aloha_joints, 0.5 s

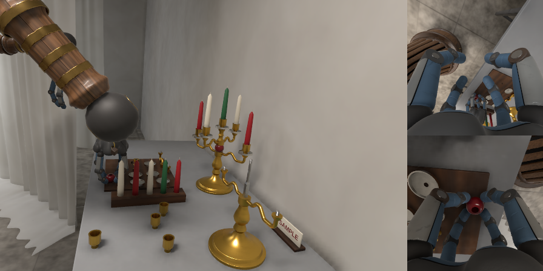R joints 44 45 -108 105 42 -89 -46, 504 -46 31, 0 0 -100, -43 90 0, 36, tips 0 -28 179, 28 0 179, 0 28 180, -28 0 179. L joints 84 67 -100 132 66 -98 -83, 471 361 258, 0 0 -100, 66 75 0, 59, tips 0 40 179, 39 0 179, 0 -39 179, -39 0 179. Torso joints 465. Camera 93 -936 468, 69 68 -24, 71 -69 11
[1.464, 1.161, -1.744, 2.302, 1.150, -1.713, -1.450, 0.30, 0.000, 0.040, 0.179, 0.039, 0.000, 0.179, 0.000, -0.039, 0.179, -0.039, 0.000, 0.179, 0.759, 0.781, -1.878, 1.828, 0.736, -1.545, -0.805, 0.18, 0.000, -0.028, 0.179, 0.028, 0.000, 0.179, 0.000, 0.028, 0.180, -0.028, 0.000, 0.179, 0.465]

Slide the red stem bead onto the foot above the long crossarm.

[1.464, 1.161, -1.744, 2.302, 1.150, -1.714, -1.449, 0.30, 0.000, 0.041, 0.179, 0.039, 0.000, 0.179, 0.000, -0.039, 0.179, -0.039, 0.000, 0.179, 0.764, 0.798, -1.857, 1.875, 0.757, -1.586, -0.793, 0.09, 0.000, -0.012, 0.171, 0.005, 0.000, 0.167, 0.000, 0.004, 0.167, -0.005, 0.000, 0.167, 0.465]
